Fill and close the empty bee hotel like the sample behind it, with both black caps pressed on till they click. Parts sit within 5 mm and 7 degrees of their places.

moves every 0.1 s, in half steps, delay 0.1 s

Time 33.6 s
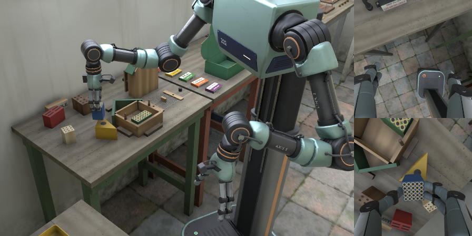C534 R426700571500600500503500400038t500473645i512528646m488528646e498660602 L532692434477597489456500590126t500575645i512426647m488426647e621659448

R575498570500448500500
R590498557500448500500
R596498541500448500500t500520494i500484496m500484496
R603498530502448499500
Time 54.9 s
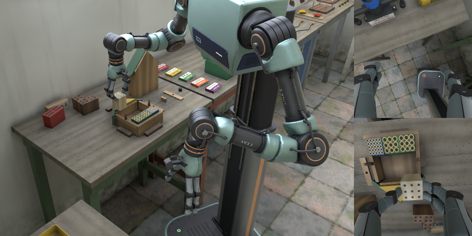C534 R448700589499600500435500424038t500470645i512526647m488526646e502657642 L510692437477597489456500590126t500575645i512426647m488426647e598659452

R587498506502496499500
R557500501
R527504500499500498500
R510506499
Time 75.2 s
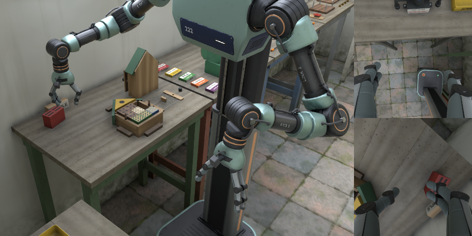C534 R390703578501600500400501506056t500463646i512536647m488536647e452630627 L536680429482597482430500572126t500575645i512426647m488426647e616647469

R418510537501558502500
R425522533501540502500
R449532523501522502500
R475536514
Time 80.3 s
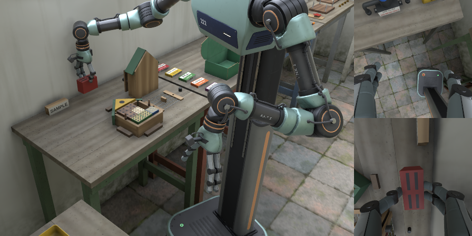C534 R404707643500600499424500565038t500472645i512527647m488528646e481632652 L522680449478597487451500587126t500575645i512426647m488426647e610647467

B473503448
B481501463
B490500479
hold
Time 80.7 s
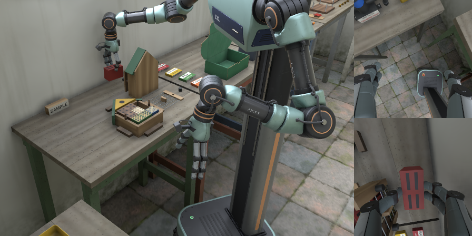C534 R429707671500600499435500576038t500472645i512527647m488528646e506632669 L516680462476597491465500594126t500575645i512426647m488426647e605647467

hold
hold
hold
hold
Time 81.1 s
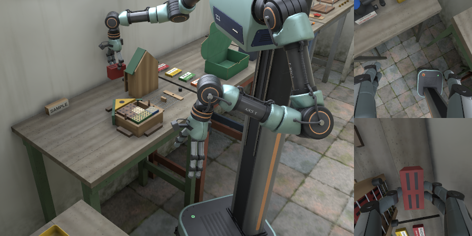C534 R430707673500600500436500577038t500472645i512527647m488528646e508632670 L514680463476597492466500594126t500575645i512426647m488426647e604647467

hold
hold
hold
hold
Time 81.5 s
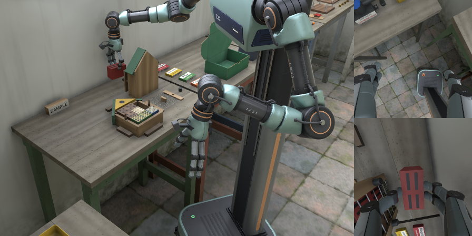C534 R430707674500600500436500577038t500472645i512527647m488528646e508632670 L515680463476597491466500594126t500575645i512426647m488426647e604647466

R498482486500498500500
R496466469500494500500
R491460441500482500500
R486466417500468500500
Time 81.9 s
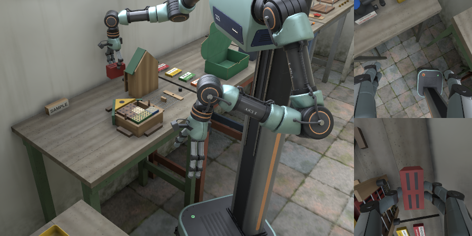C534 R429704670500600500435500576038t500472645i512527646m488528646e508632670 L514680463476597491466500594126t500575645i512426647m488426647e604647467

R481476402500454500500
R481484402500446500500
R483486401500440500500
R488488407500440500500
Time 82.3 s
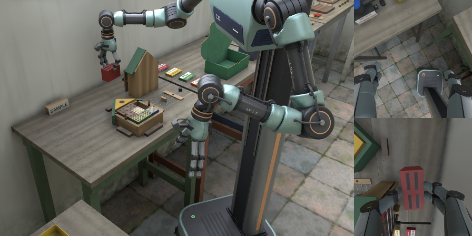C534 R425699652500600500415500552038t500472645i512527646m488528646e505638661 L515680463476597491466500594126t500575645i512426647m488426647e604647467

R499488405500438500500
R514488406500438500500
R529486408500440500500
R544486417500440500500
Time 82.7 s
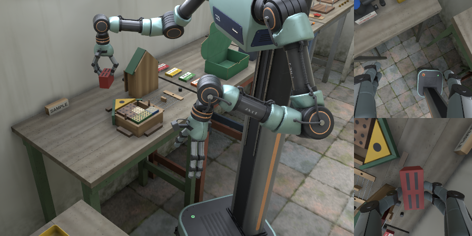C534 R425697632500600500401500510038t500472645i512527646m488528646e502644648 L514680463476597491466500594126t500575645i512426647m488426647e604647466

R557488426500438500500
R570488437497440500500
R580488446497440500500
R587490453499438498500
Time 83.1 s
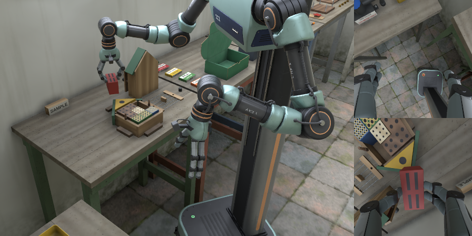C534 R435694616500600500406500467038t500472645i512527646m488528646e510651641 L514680462476597492466500594126t500575645i512426647m488426647e604647466

R592492457500440500500
R592496457500446500500
R591510458499458498500
R583522462500472497500
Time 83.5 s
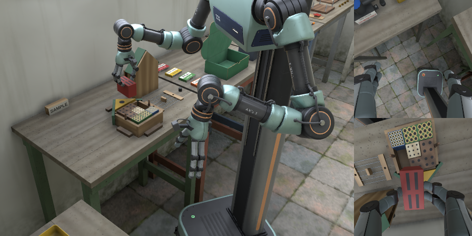C534 R454693606499600500428500431038t500472645i512527646m488528646e524657637 L515680463476597492466500594126t500575645i512426647m488426647e604647466

R557532474502486499500
R529536488
R509530498
R501516502
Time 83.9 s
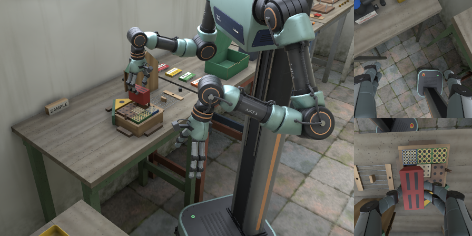C534 R466699600500600501438501422038t500472645i512527646m488528646e537661629 L515680462476597492466500594126t500575645i512426647m488426647e604647467

R500506503
R501502502
hold
hold
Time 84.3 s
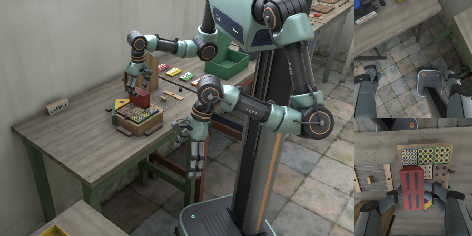C534 R466702600500600501438501422038t500472645i512527646m488528646e538661629 L514680463476597492466500594126t500575645i512426647m488426647e604647467

hold
hold
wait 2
R501498504
R501500504
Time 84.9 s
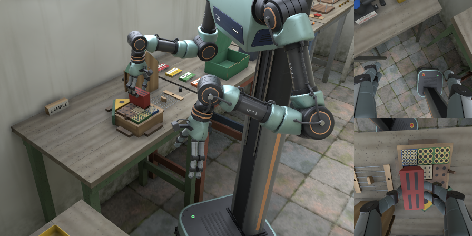C534 R466702600500600501438501422038t500472645i512527646m488528646e538661629 L515680462476597492466500594126t500575645i512426647m488426647e604647467

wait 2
R501498502
hold
R504498505498502501500
R508498512498504501500
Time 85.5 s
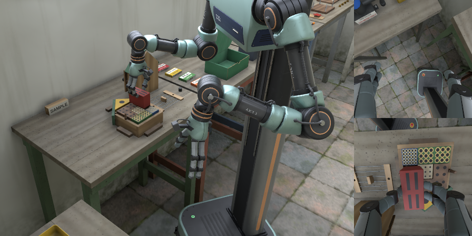C534 R466702600500600501438501422038t500472645i512527646m488528646e538661630 L515680462476597492466500594126t500575645i512426647m488426647e604647467

R508500515503504500500
R502500506509502495500
R496500495512500489500
R494500490514500488500
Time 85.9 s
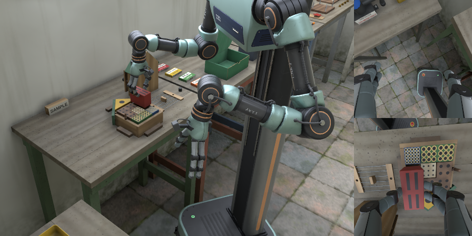C534 R467702602501600503436503423038t500472645i512527646m488528646e538661630 L515680463476597492466500594126t500575645i512426647m488426647e604647467

R494502490513500491500
R498506494510500494500
R500506497
R499504498
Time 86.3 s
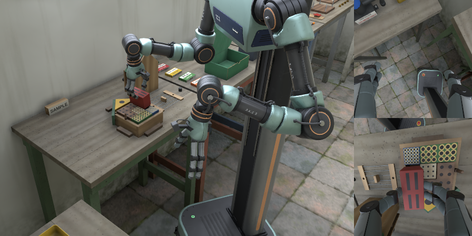C534 R465703600508599512437514424038t500472645i512527646m488528646e534661621 L514680462476597492466500594126t500575645i512426647m488426647e604647467

R498502501495500504500
R501502504491500508500
R507502508488500511500
R508502509485500510500
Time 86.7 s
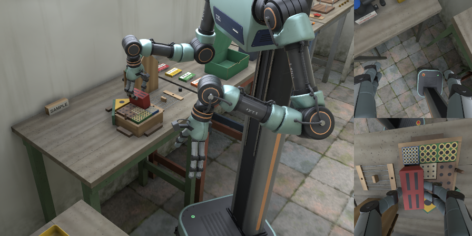C534 R465704600507599510436512424038t500472645i512527646m488528646e535661622 L515680462476597492466500594126t500575645i512426647m488426647e604647466

R509502508487500509500
R511504504491500508500
R510504499
R507506496498500501500
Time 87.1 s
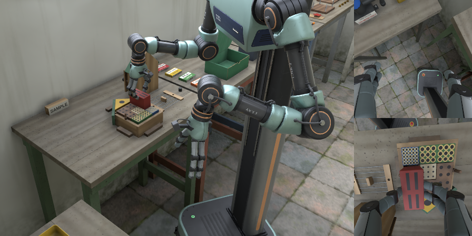C534 R467705601500600501436501423038t500472645i512527646m488528646e539661630 L515680463476597492466500594126t500575645i512426647m488426647e604647466

R505512496
R503520500
R503526503
R501530504
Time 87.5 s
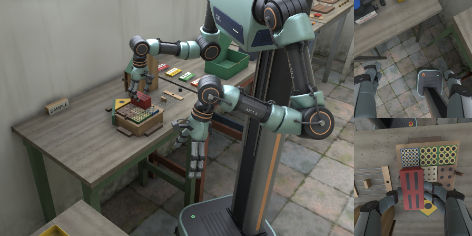C534 R467708601499600500436500423038t500472645i512527646m488528646e541661629 L515680462476597492466500594126t500575645i512426647m488426647e604647467

R501528504
R502524506
R504516505
R503508503
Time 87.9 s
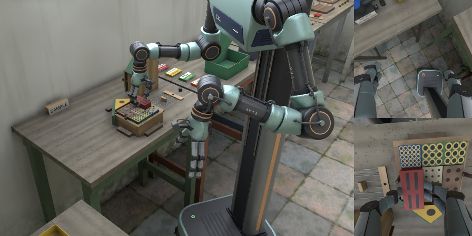C534 R467714601500600500436500423038t500472645i512527646m488528646e542661630 L514680462476597492466500594126t500575645i512426647m488426647e604647467

R501502502
hold
R501500502
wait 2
Rt500508498i500493499m500493499
R500498500t500499500i500499500m500499500
Rt500499500i500502500m500502500
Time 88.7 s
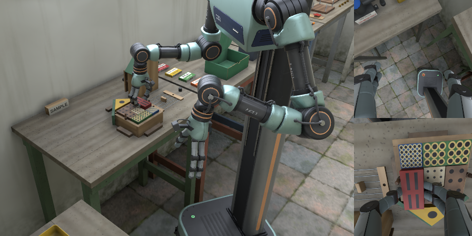C534 R468716601499600500436500423039t500472645i512527646m488528646e542661630 L515680462476597492466500594126t500575645i512426647m488426647e604647467

R500494500t500498500i500503500m500503500
R501478502t500497500i500504500m500504500
R505460506499500498500t500501500i500499500m500495500
R517450522t500501500i500499500
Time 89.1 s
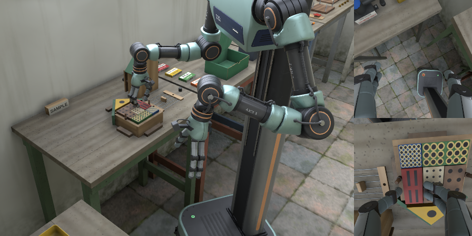C534 R467714601499600500436500423044t500469646i512530647m488530647e542661630 L514680462476597492466500594126t500575645i512426647m488426647e604647467

R531452545t500506498i500496499m500496499
R550472573t500519495i500486497m500488497
R564496595t500505500i500495500m500495500
R574518606t500502501i500497501m500497501
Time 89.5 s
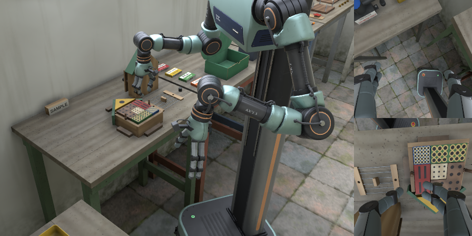C534 R473705609500600500436500423033t500475644i512526646m488524646e544657644 L514680462476597492466500594126t500575645i512426647m488426647e604647466

R571532603500498500500t500498502i500501501m500501501
R563546591t500514496i500490497m500491497
R552552574t500501500i500498500m500499500
R535552546t500506498i500495499m500494499
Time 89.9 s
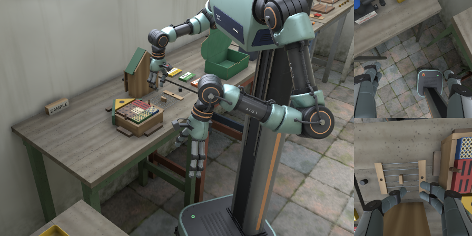C534 R487712630500600500437500423023t500480644i512521646m488520646e551638675 L515680463476597491466500594126t500575645i512426647m488426647e604647467

R518542521t500493503i500503502m500504502
R507526505
Rt500495502
hold
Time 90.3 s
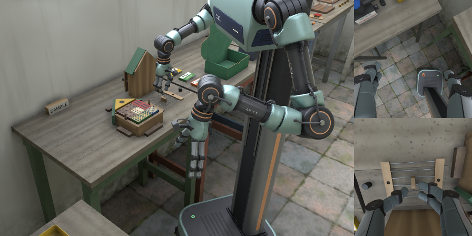C534 R492721637500600500437500423021t500481645i512519646m488518646e554634678 L515680462476597492466500594126t500575645i512426647m488426647e604647467

hold
R500512500
R502528499
R503536500
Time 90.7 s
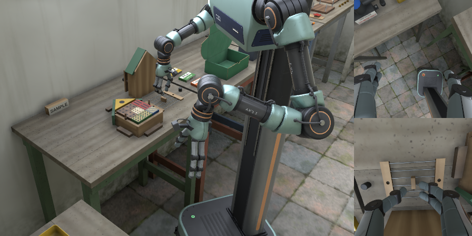C534 R492722637500600500437500422024t500478646i512520647m488520647e555635677 L515680463476597491466500594126t500575645i512426647m488426647e604647467

R503534500502500499500
R503530500
R500524500500500500500t500505500i500496500m500496500
R501516502i500495500m500495500
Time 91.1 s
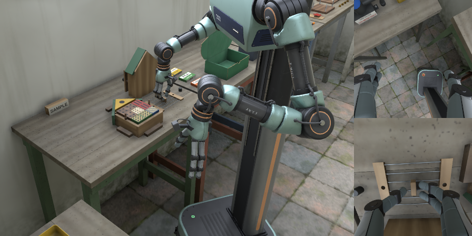C534 R492729636501600500437501423024t500478646i512520647m488520647e557641670 L515680463476597492466500594126t500575645i512426647m488426647e604647467

R501508502t500505500i500495500m500495500
Rt500505500i500495500m500495500
Rt500505500i500495500m500495500
Rt500505500i500495500m500495500
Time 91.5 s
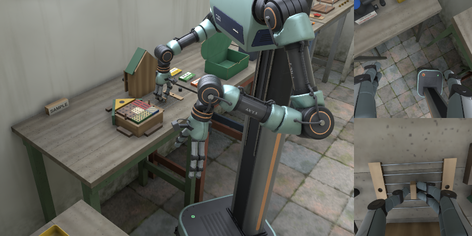C534 R492731637500600500437500422014t500484646i512515647m488515647e557642669 L515680463476597492466500594126t500575645i512426647m488426647e604647467

Rt500501500i500499500m500499500
Rt500510495i500492497m500493497
Rt500519490i500486493m500486493
R501496502t500521489i500484493m500484493
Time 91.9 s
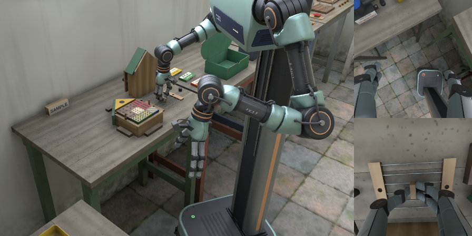C534 R492732637500600500437500423008t500487645i512512647m488513646e557642669 L515680462476597492466500594126t500575645i512426647m488426647e604647467

R500480500t500520489i500484493
R499456498t500522488i500483492m500483492
R499426498i500482492m500482492
R499406498t500523487i500481491m500482491
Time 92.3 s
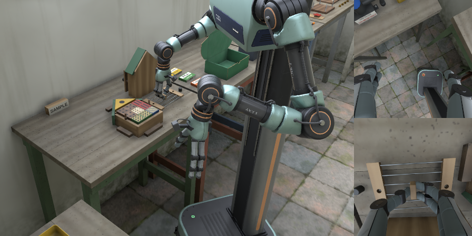C534 R492726636500600500437500423006t500489644i512512646m488512646e556640672 L515680463476597492466500594126t500575645i512426647m488426647e604647467

R485406486m500481491
R468422472
R442448452
R427470434
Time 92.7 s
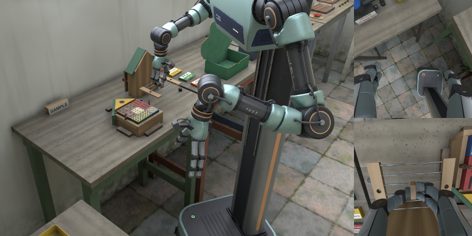C534 R487708633500600500437500422006t500489644i512512646m488512646e547629683 L515680463476597491466500594126t500575645i512426647m488426647e604647467

R426488416
R435494408
R447496397
R458496391
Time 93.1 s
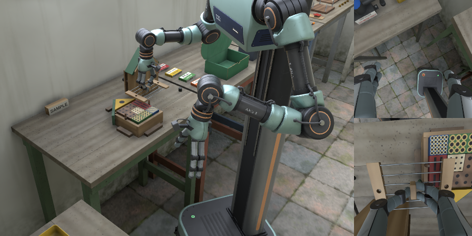C534 R472706616501600500437500423006t500489644i512512646m488512646e543652657 L514680462476597491466500594126t500575645i512426647m488426647e604647467

R468498390
R477498401
R485496425
R491498450
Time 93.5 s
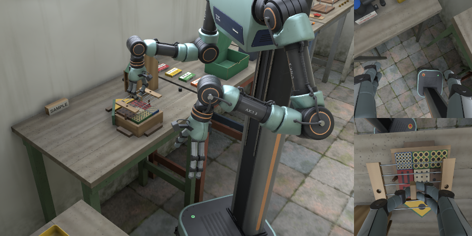C534 R465706593501600500437501423006t500489644i512512646m488512646e539661624 L514680462476597492466500594126t500575645i512426647m488426647e604647467

R497504479498498501500
R500508494
R501506504
R501504504
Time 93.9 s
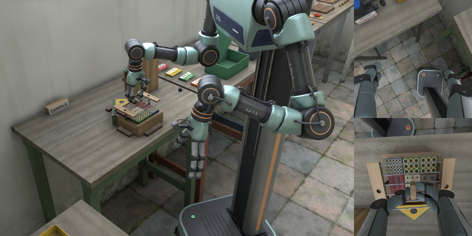C534 R464707589500600500437500422006t500489644i512512646m488512646e538661615 L515680462476597492466500594126t500575645i512426647m488426647e604647466

hold
hold
hold
Ri500480490
hold
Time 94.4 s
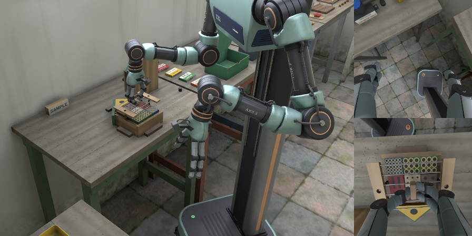C534 R464707589500600500437500422006t500489644i512512646m488512646e538661615 L515680462476597492466500594126t500575645i512426647m488426647e604647467

R503500503494502505500
R505500503488502508500
R505502503m500480491
R503504503
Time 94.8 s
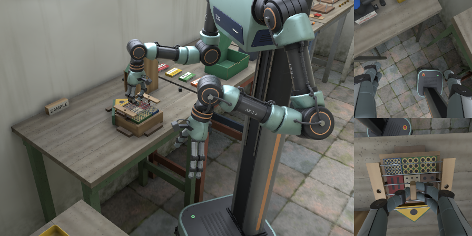C534 R465707589497600495437494423006t500489644i512512646m488512646e540661618 L514680462476597492466500594126t500575645i512426647m488426647e604647467

R500508500
R500512500
R500514500498500501500
R503516503
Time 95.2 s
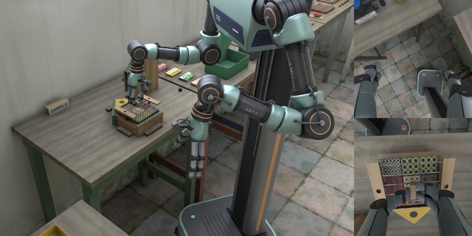C534 R464710589497600495437494423006t500489644i512512646m488512646e540661619 L515680462476597492466500594126t500575645i512426647m488426647e604647467

R501518502
R501516502
R501510502
R503506500
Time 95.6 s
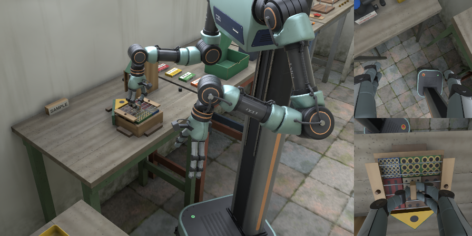C534 R465713589497600494437493423006t500489644i512512646m488512646e541661619 L515680462476597492466500594126t500575645i512426647m488426647e604647467

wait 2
R501498502
hold
Rt500518491i500485493m500485493
Rt500506497i500495498m500495498
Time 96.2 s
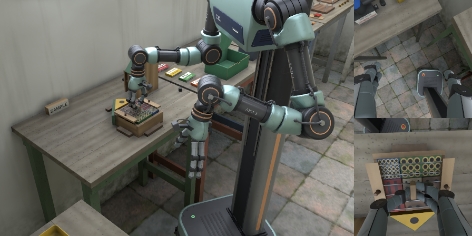C534 R465714589497600494437493423006t500488644i512512646m488512646e541661619 L515680462476597492466500594126t500575645i512426647m488426647e604647467

Rt500499500i500501500m500501500
R500496500t500498500i500502500m500502500
R500492500502500499500t500497500i500503500m500503500
R500476500507500496500t500497500i500504500m500504500
R495458504510500494500t500496500m500504500
R479446516509506495500t500494500i500505500m500505500
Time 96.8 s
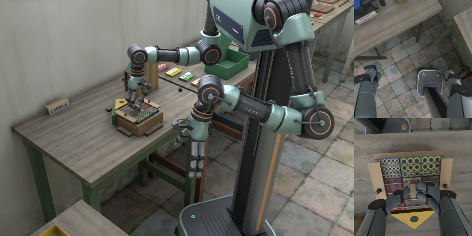C534 R464712589498600496437496423013t500485645i512515646m488515646e540661618 L515680462476597492466500594126t500575645i512426647m488426647e604647467

R459444535505514496500i500504500m500504500
R438458554502530499500
R426480562500546500500t500498501
R426496562500558500500
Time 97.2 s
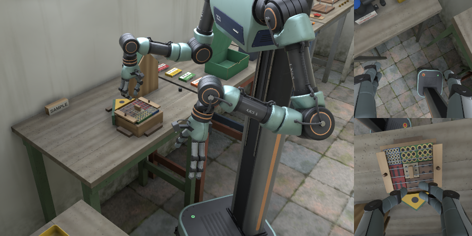C534 R457702595500600501429501430023t500479645i512520646m488520646e529660622 L515680462476597492466500594126t500575645i512426647m488426647e604647467

R431500558500566500500i500501500m500501500
R437504552498570501500
R437504552498572501500
R440506555500570500500
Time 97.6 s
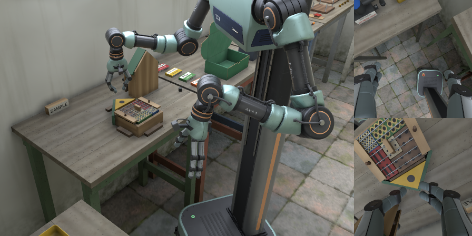C534 R441702607501600500405501469025t500478646i512521646m488521646e515655633 L514680463476597492466500594126t500575645i512426647m488426647e604647466

R441506557501570502500
R449506560501570502500
R456506565501570502500
R464506571501570502500
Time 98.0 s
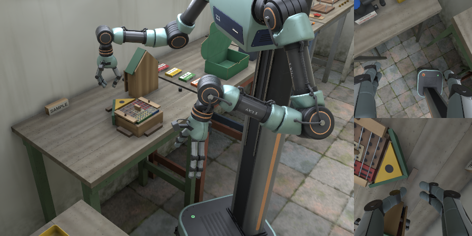C534 R429703619501600500402501520026t500478646i512521646m488521646e506650638 L514680463476597492466500594126t500575645i512426647m488426647e604647466

R472506575500570500500
R486508578500570500500
R497508582501572502500
R512508580501570502500
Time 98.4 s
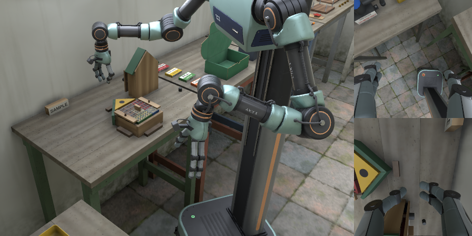C534 R422705634501600500424501565026t500478646i512521646m488521646e501644646 L514680463476597492466500594126t500575645i512426647m488426647e604647466

R520506581501572502500
R532506576500570500500
R538504573500570500500
R546504571500572500500
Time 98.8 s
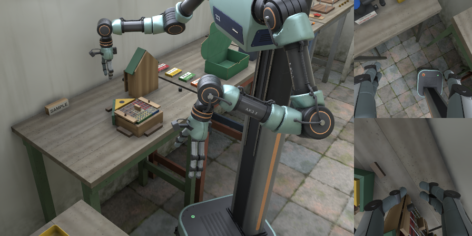C534 R426707651500600500466500594026t500478646i512521646m488521646e505641657 L514680463476597492466500594126t500575645i512426647m488426647e604647466

R549506569501572502500
R551506567500572500500
R551506567500570500500
R553508570500564500500
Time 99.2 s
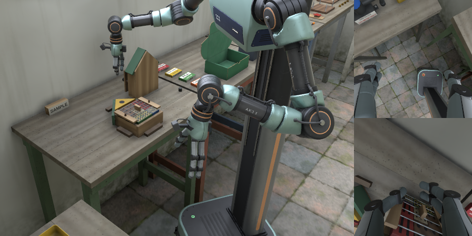C534 R435709666500600500517500598026t500478646i512521646m488521646e513635671 L515680463476597492466500594126t500575645i512426647m488426647e604647466

R557516575500558500500
R557532575500546500500
R552546569500534500500
R535550546500518500500
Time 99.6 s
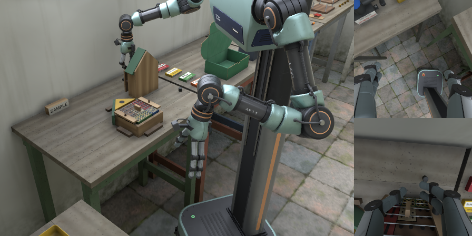C534 R446713681500600500555500583026t500478646i512521646m488521646e520626682 L515680463476597492466500594126t500575645i512426647m488426647e604647466

R514542519
R505526503
hold
hold
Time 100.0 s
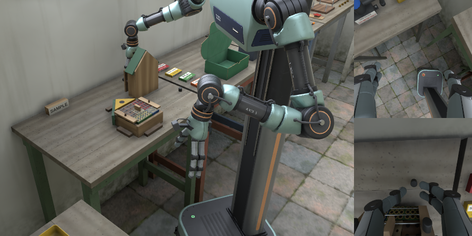C534 R450722687500600499562500579026t500478646i512521646m488521646e522629680 L514680463476597491466500594126t500575645i512426647m488426647e604647467

hold
R503498500
hold
R502500499
